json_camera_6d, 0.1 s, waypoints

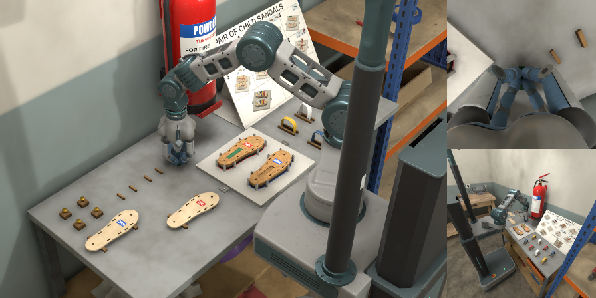R -132 23 1931, -1 75 66, -78 -42 46, 7, tips 0 -12 159, 13 0 159, 0 14 159, -12 0 159. Base. Camera 1263, 0 -77 -63
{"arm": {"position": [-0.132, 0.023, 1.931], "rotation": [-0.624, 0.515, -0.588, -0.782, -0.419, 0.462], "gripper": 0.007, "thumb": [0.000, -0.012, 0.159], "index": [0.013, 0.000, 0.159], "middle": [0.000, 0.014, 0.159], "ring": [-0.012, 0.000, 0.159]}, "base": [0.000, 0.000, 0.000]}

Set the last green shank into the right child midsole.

{"arm": {"position": [-0.132, 0.022, 1.930], "rotation": [-0.633, 0.513, -0.579, -0.774, -0.423, 0.471], "gripper": 0.000, "thumb": [0.000, -0.005, 0.154], "index": [0.003, 0.000, 0.153], "middle": [0.000, 0.002, 0.153], "ring": [0.000, 0.000, 0.153]}, "base": [0.000, 0.000, 0.000]}
